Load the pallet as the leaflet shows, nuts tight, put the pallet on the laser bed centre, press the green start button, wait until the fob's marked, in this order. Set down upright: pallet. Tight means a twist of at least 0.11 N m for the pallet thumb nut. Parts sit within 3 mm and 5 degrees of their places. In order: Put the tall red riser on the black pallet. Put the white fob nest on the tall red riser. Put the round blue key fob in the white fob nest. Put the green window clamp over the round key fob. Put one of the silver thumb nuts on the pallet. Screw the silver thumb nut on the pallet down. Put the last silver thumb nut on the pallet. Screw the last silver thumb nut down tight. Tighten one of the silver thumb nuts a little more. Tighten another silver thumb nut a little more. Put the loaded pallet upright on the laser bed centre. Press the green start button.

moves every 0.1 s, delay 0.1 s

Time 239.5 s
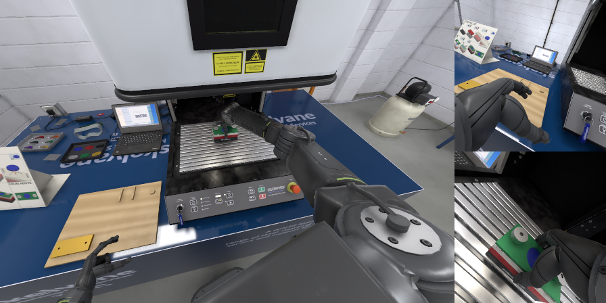C547 R501635413503600496474504597051t516508605i517572605m503572605r489571602l476575592e553577331 L420639278552558563577500437074t512504604i520417605m505417605r492466555l482468550e416595162 E474547

R501506499
R500504497
R500502497
hold
R500495497
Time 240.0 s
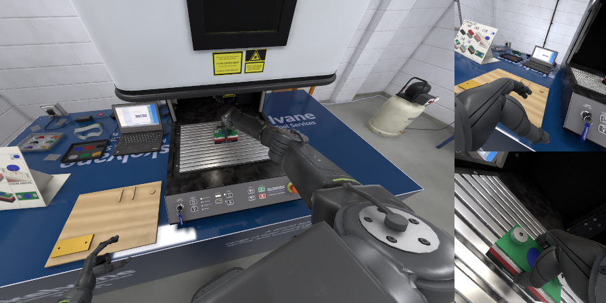C547 R501640414503600498474503597051t516508605i517572605m503572605r489571602l476575592e549579331 L420639278552558563577500437074t512504604i520417605m505417605r492466555l482468550e416595162 E474547

hold
hold
R500499497t500525496i500487499m501492499r500497500
Rt500501500i500500501m500499500r500500501l500501500
Rt500499500i500501500m500501500r500501500
R500499498t500499500i500501500m500502500r500502500l500502499
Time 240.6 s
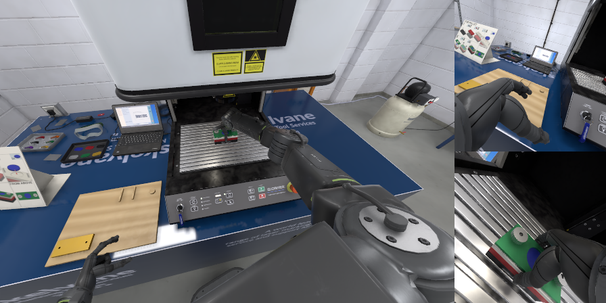C547 R501640414503600499475502597053t516507605i517573605m503572606r489571602l476575592e548580332 L420639278552558563577500437074t512504604i520417605m505417605r492466555l482468550e415595163 E474547

Rt500499500i500501500m500502500r500502499l500502499
Rt500498500i500502500m500502500r500503500l500503499
Rt499491499i500508500m500507500r500508500l500506498
Rt498488499i501510500m500512500r500510500l500511495
Rt498488499i501509499m501513499r500511500l501508496
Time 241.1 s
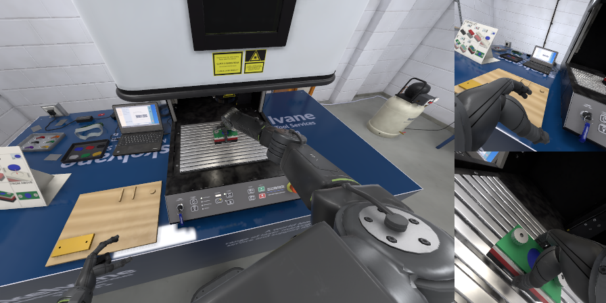C547 R501640415503600498474503597062t516502605i517577606m503576606r489576602l476578591e547580332 L420639279552558563577500437074t512504604i520417605m505417605r492466555l482468550e415595164 E474547

Rt498493500i501507499r500508500l500507496
Rt499498500i500503499m501502500r500504500
Ri500502499m500499500l499503498
R501493498i500499500l499502499
R501482498l499501500
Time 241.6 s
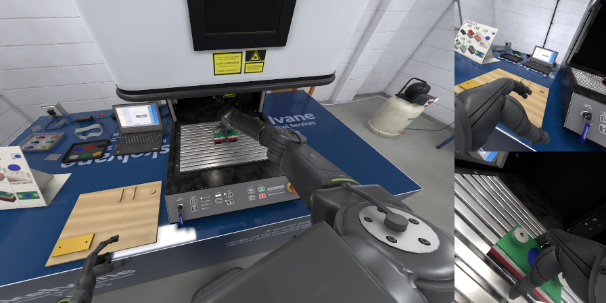C547 R501640415503600498475503597081t513491604i517588605m504588605r489587602l477585587e547580332 L420639279552558563577500437074t512504604i520417605m505417605r492466555l482468550e415595164 E474547

R501471498
R501465498
R507468490503498501500e530488502
R515477474508496504500
R524487458512493507500
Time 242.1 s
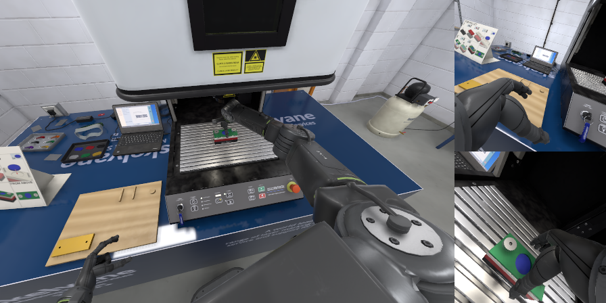C547 R502629414503600499474501597081t513492604i517587605m503587605r489587602l476586587e554576333 L420639279552558563577500437074t512504604i520417605m505417605r492466555l482468550e416595164 E474547

R530494447515492509500
R532496442516491509500
R531498441516491510500
R530498441516490510500
R529499441516490509500
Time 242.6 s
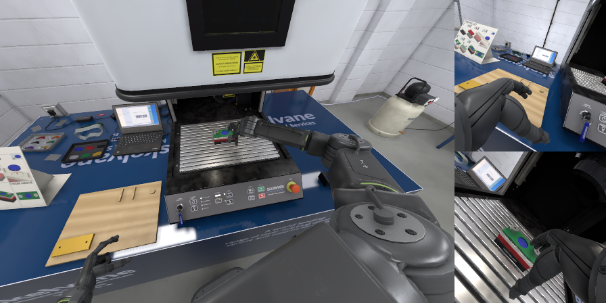C547 R513625393491597523465475590081t513492604i517587605m503587605r489587602l476586587e588577321 L420639279552558563577500436074t512504604i520417605m505417605r492466555l482468550e415595164 E474547

R530500441516490509500
R530502442516491509500
R530504442514491508500
R528506441512492507500
R527508442511492507500
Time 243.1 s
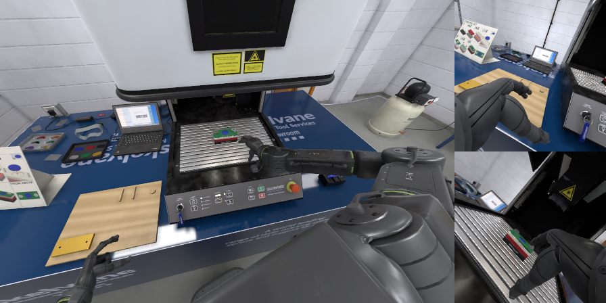C547 R526625369474586544459449575081t513492604i517587605m503587605r489587602l476586587e610570303 L420639279552558563577500436074t512504604i520417605m505417605r492466555l482468550e415595164 E474547

R526510442511493507500
R527512443511493506500
R526516444510493506500
R524523447508494505500
R522532452
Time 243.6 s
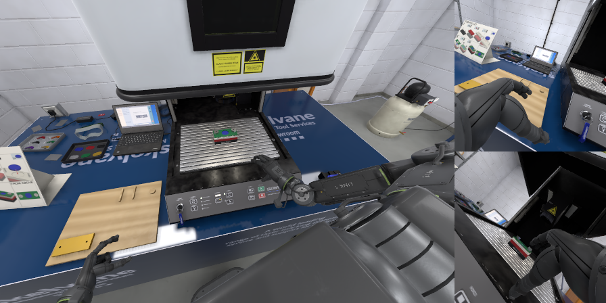C547 R537628345462574556457432560081t513492604i517587605m503587605r489587602l476586587e616559297 L420639279552558563577500436074t512504604i520417605m505417605r492466555l482468550e415595164 E474547

R518535461
R513532470
R508522480
R504512489
hold
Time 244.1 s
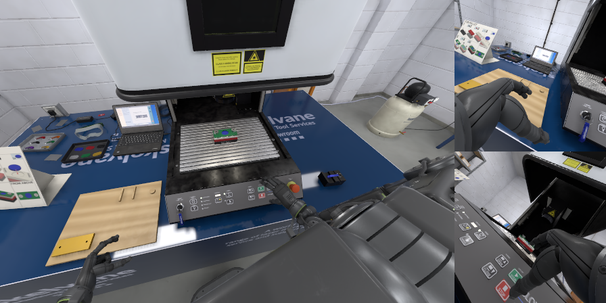C547 R544641329458570557458429556081t513492604i517587605m503587605r489587602l476586587e616567294 L419639279552558563577500437074t512504604i520417605m505417605r492466555l482468550e415595164 E474547

hold
hold
R500499500
hold
R500499501
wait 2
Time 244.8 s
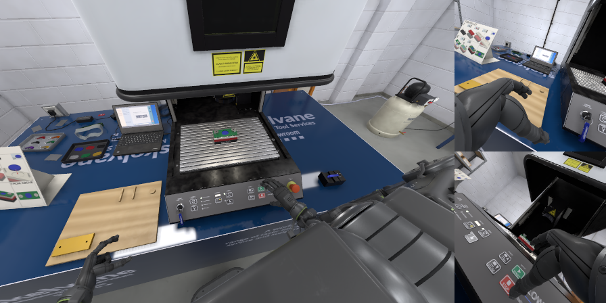C547 R545642328458571557457429556081t513492604i517587605m503587605r489587602l476586587e616567294 L420639279552558563577500437074t512504604i520417605m505417605r492466555l482468550e415595164 E474547

R501500500
hold
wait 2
Rt504503501i500501500
Rt528520501i501510496m500506500r500502499l500501500
Rt547545490i503522488m500519497r499510497l498504498
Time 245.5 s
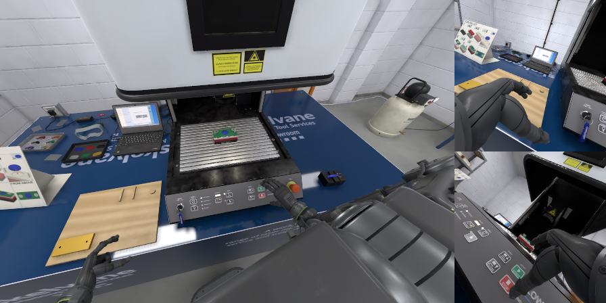C547 R545643328458571557457429556081t514492604i517587605m503587605r489587602l476586587e616567294 L420639279552558563577500437074t512504604i520417605m505417605r492466555l482468550e415595164 E474547

Rt544566473i504528481m500532488r498524489l495509494
Rt514573461i504524481m500530486r497526486l492515488
Rt490555467m500522485r497523484l492514486
Rt483532480l495508491
Rt493510493i499498502m500503497
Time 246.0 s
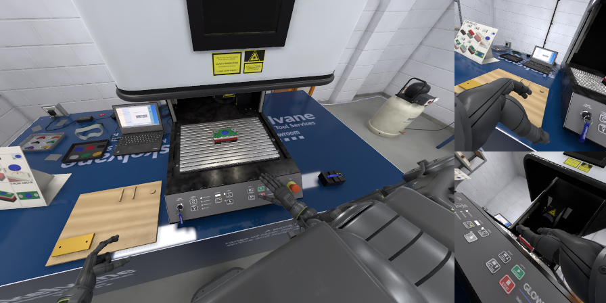C547 R545643328458571557457429556035t561574570i522619583m503623591r486616588l469599577e616567294 L420639279552558563577500437074t512504604i520417605m505417605r492466555l482468550e415595164 E474547

Rt496496504i494481516m500483511r500494505l499500500
Rt493483511i491454525m500443516r502458518l502483510
Rt484471510i494433519m501417490r505423502l508449509
Rt475464501i498439507m502432466r506424469l513435484
Rt476468495i501463498m501465460r504455459l511452466
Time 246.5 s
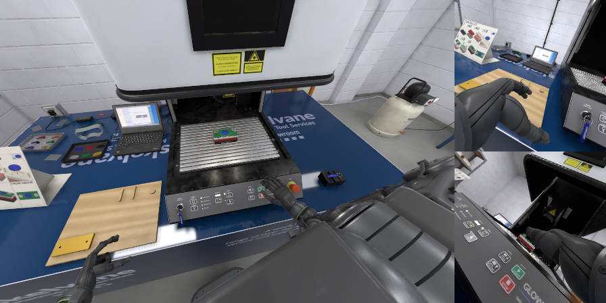C547 R545643328458571557457429556000t544570574i514579607m504571603r488579601l470581586e616567294 L420639279552558563577500437074t512504604i520417605m505417605r492466555l482468550e415595164 E474547

Rm501491477r502487471l508481467
Rl503497487
Ri500499500r500499495l501500495
R499503503t498499499m500500499r500500496
R497509509t499499499e497508503
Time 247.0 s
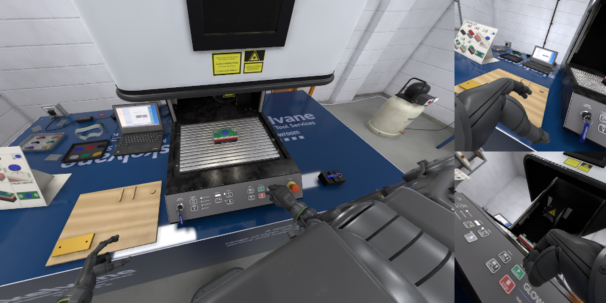C547 R545643328458571557457429556000t520538570i515541605m505536563r492533559l481532552e616567294 L420639279552558563577500437074t512504604i520417605m505417605r492466555l482468550e415595164 E474547

R496514515t499499499i500499500
R495517519t498500498
R496516517
R497512513
R498509509
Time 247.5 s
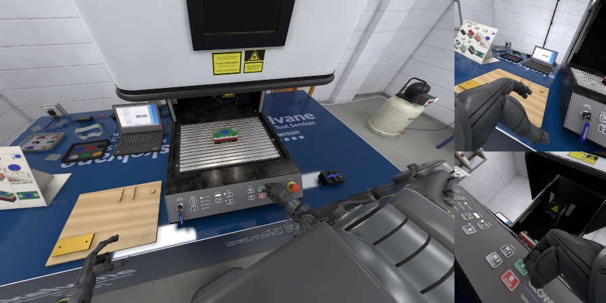C547 R543648334458571557457429556000t518537568i515540604m505537562r492534556l481533550e614573295 L420639279552558563577500437074t512504604i520417605m505417605r492466555l482468550e415595164 E474547

R499507507
R499505505
hold
R500498497
R502492491
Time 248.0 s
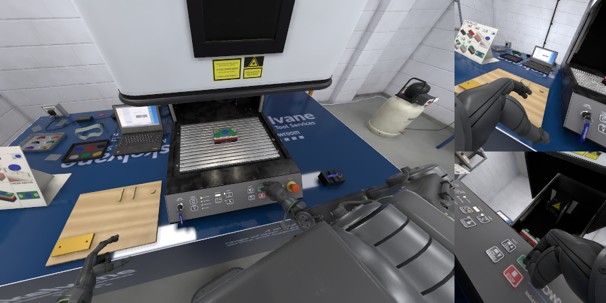C547 R543651338458571557457429556000t517537567i515539604m505537562r492534556l481533550e613576295 L420639279552558563577500437074t512504604i520417605m505417605r492466555l482468550e415595165 E474547

R503485485
R504480481
R504479478
R504478476500500501500
R504479478
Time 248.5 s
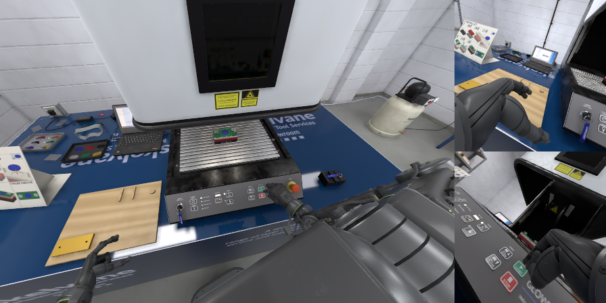C547 R544645331458571557457429557000t517537567i515539604m505537562r492534556l481533550e615570294 L420639279552558563577500437074t512504604i520417605m505417605r492466555l482468550e415595164 E474547

R503482481
R502487487
hold
R500498497
hold
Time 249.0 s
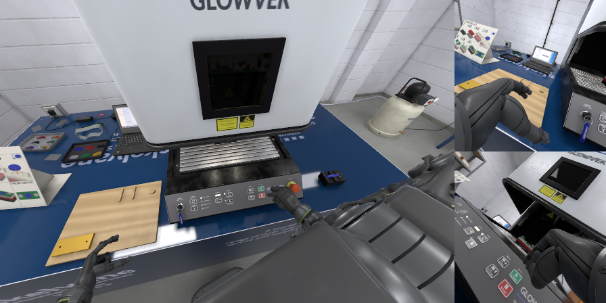C547 R545638324458571557458429557000t517537567i515539604m505537562r492534556l481533550e617563294 L420639279552558563577500437074t512504604i520417605m505417605r492466555l482468550e415595164 E474547

hold
hold
hold
hold
R500500499
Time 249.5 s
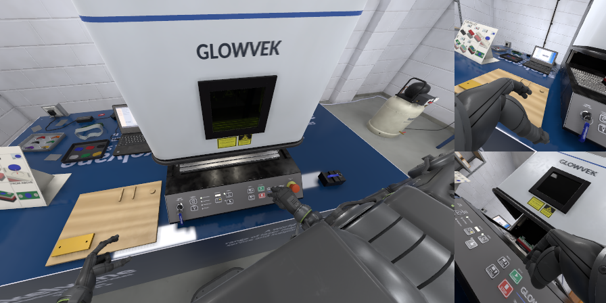C547 R545638324458571557458429557000t517537567i515539604m505537562r492534556l481533550e617563294 L420639279552558563577500437074t512504604i520417605m505417605r492466555l482468550e415595164 E474547

hold
hold
hold
hold
hold
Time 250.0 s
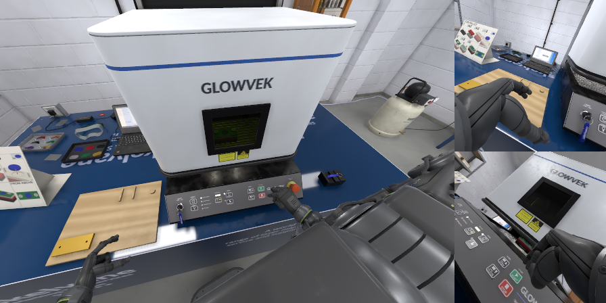C547 R545638323458571557458429557000t517537567i515539604m505537562r492534556l481533550e617563294 L420639279552558563577500437074t512504604i520417605m505417605r492466555l482468550e415595164 E474547

hold
hold
hold
hold
hold
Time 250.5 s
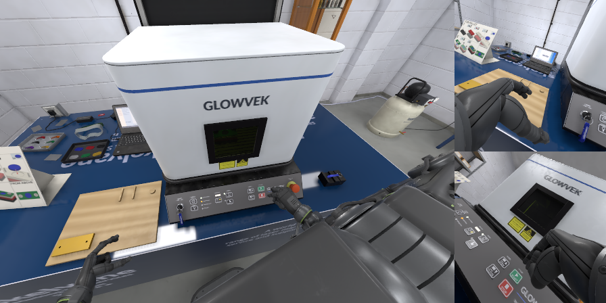C547 R545638323458571557458429557000t517537567i515539604m505537562r492534556l481533550e617563294 L420639279552558563577500437074t512504604i520417605m505417605r492466555l482468550e415595164 E474547

hold
hold
hold
hold
hold
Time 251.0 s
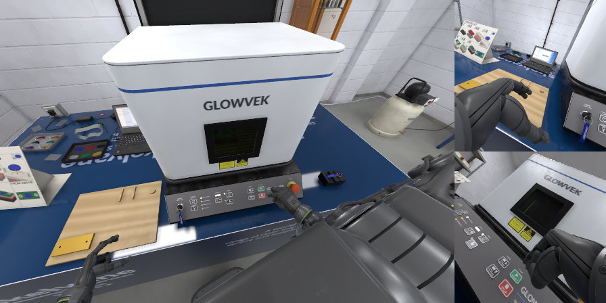C547 R545638324458571557458429557000t517537567i515539604m505537562r492534556l481533550e617563294 L420639279552558563577500437074t512504604i520417605m505417605r492466555l482468550e415595164 E474547

hold
hold
hold
hold
hold
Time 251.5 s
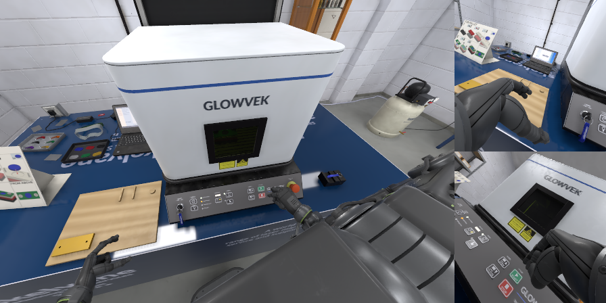C547 R545638324458571557458429557000t517537567i515539604m505537562r492534556l481533550e617563294 L420639279552558563577500437074t512504604i520417605m505417605r492466555l482468550e415595164 E474547

hold
hold
hold
hold
hold
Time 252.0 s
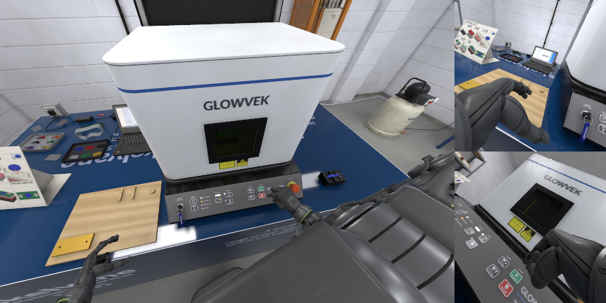C547 R545638323458571557458429557000t517537567i515539604m505537562r492534556l481533550e617563294 L420639279552558563577500437074t512504604i520417605m505417605r492466555l482468550e415595164 E474547

hold
hold
hold
hold
hold
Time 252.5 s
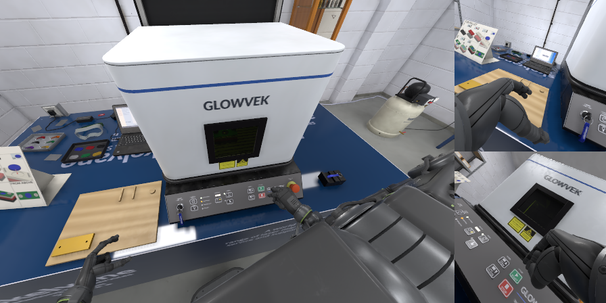C547 R545638323458571557458429557000t517537567i515539604m505537562r492534556l481533550e617563294 L420639279552558563577500437074t512504604i520417605m505417605r492466555l482468550e415595164 E474547

hold
hold
hold
hold
hold
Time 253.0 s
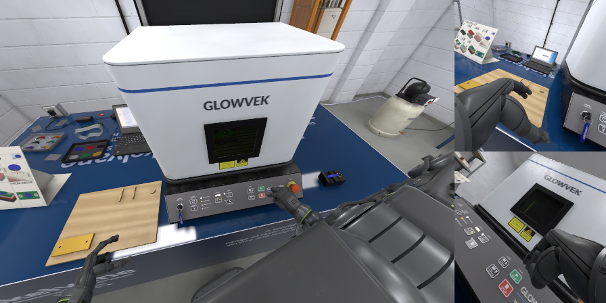C547 R545638324458571557458429557000t517537567i515539604m505537562r492534556l481533550e617563294 L420639279552558563577500437074t512504604i520417605m505417605r492466555l482468550e415595164 E474547

hold
hold
hold
hold
hold
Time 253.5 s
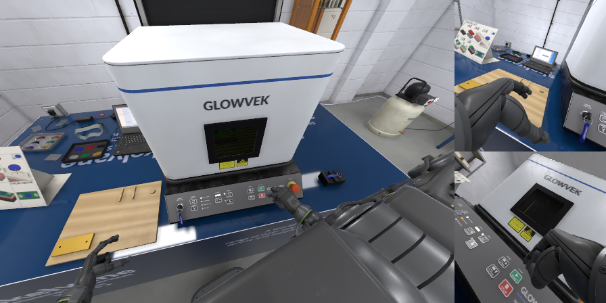C547 R545638324458571557458429557000t517537567i515539604m505537562r492534556l481533550e617563294 L420639279552558563577500437074t512504604i520417605m505417605r492466555l482468550e415595164 E474547

hold
hold
hold
hold
hold
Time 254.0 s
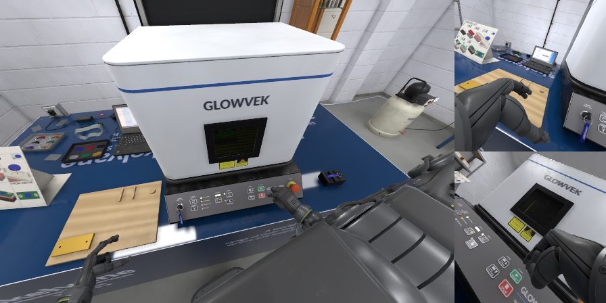C547 R545638323458571557458429557000t517537567i515539604m505537562r492534556l481533550e617563294 L420639279552558563577500437074t512504604i520417605m505417605r492466555l482468550e415595164 E474547

hold
hold
hold
hold
hold
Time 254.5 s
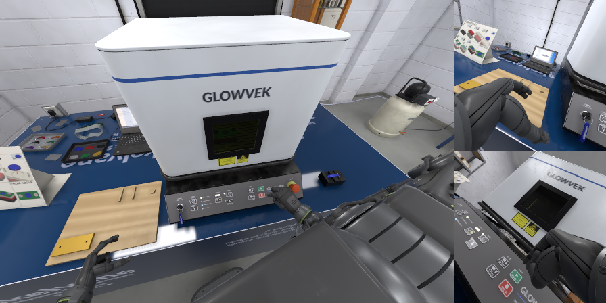C547 R545638323458571557458429557000t517537567i515539604m505537562r492534556l481533550e617563294 L420639279552558563577500437074t512504604i520417605m505417605r492466555l482468550e415595164 E474547

hold
hold
hold
hold
hold
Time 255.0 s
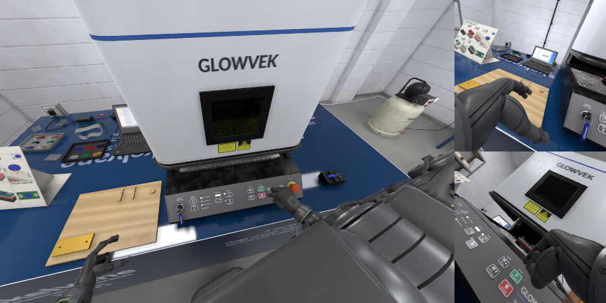C547 R545638324458571557458429557000t517537567i515539604m505537562r492534556l481533550e617563294 L420639279552558563577500437074t512504604i520417605m505417605r492466555l482468550e415595164 E474547

hold
hold
hold
hold
hold
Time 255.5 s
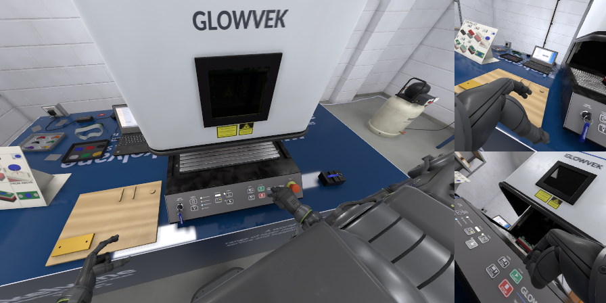C547 R545638324458571557458429557000t517537567i515539604m505537562r492534556l481533550e617563294 L420639279552558563577500437074t512504604i520417605m505417605r492466555l482468550e415595164 E474547

hold
hold
hold
hold
hold
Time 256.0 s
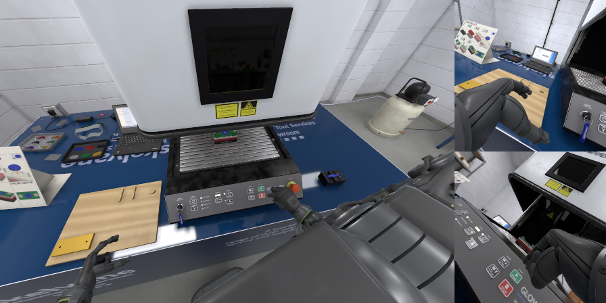C547 R545638323458571557458429557000t517537567i515539604m505537562r492534556l481533550e617563294 L420639279552558563577500437074t512504604i520417605m505417605r492466555l482468550e415595164 E474547

hold
hold
hold
hold
hold
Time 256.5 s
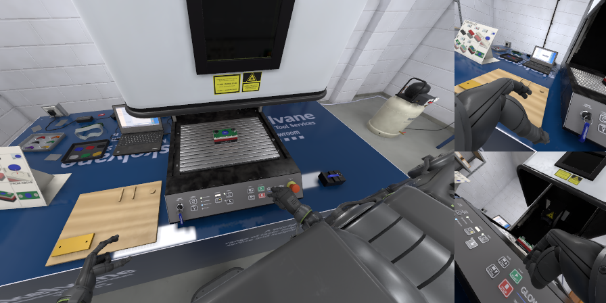C547 R545638323458571557458429557000t517537567i515539604m505537562r492534556l481533550e617563294 L420639279552558563577500437074t512504604i520417605m505417605r492466555l482468550e415595164 E474547

hold
hold
hold
hold
hold
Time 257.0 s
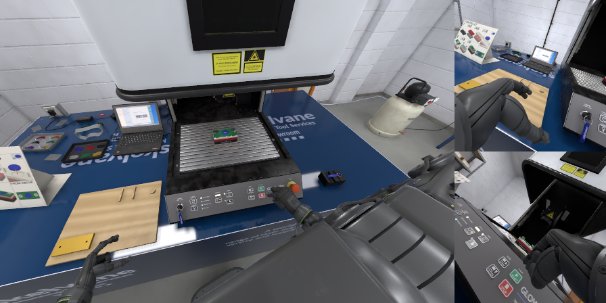C547 R545638324458571557458429557000t517537567i515539604m505537562r492534556l481533550e617563294 L420639279552558563577500437074t512504604i520417605m505417605r492466555l482468550e415595164 E474547

hold
hold
hold
hold
hold
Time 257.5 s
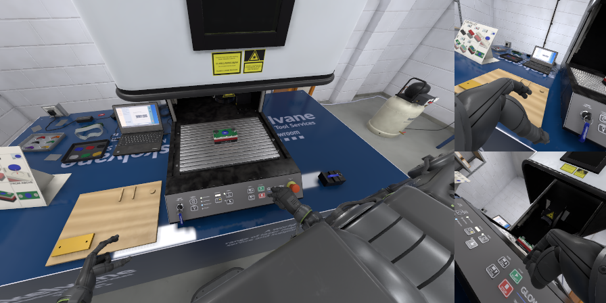C547 R545638324458571557458429557000t517537567i515539604m505537562r492534556l481533550e617563294 L420639279552558563577500437074t512504604i520417605m505417605r492466555l482468550e415595164 E474547

hold
hold
hold
hold
hold
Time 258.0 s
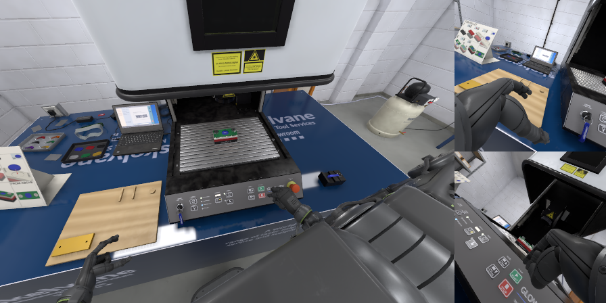C547 R545638323458571557458429557000t517537567i515539604m505537562r492534556l481533550e617563294 L420639279552558563577500437074t512504604i520417605m505417605r492466555l482468550e415595164 E474547

hold
hold
hold
hold
hold
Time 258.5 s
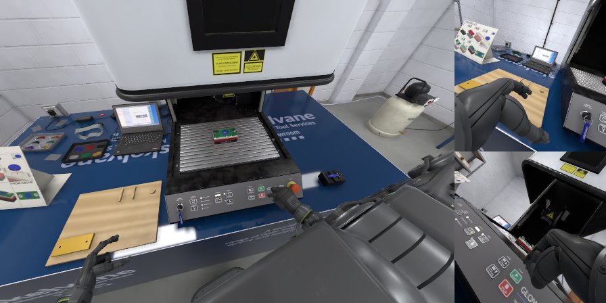C547 R545638323458571557458429557000t517537567i515539604m505537562r492534556l481533550e617563294 L420639279552558563577500437074t512504604i520417605m505417605r492466555l482468550e415595164 E474547

done
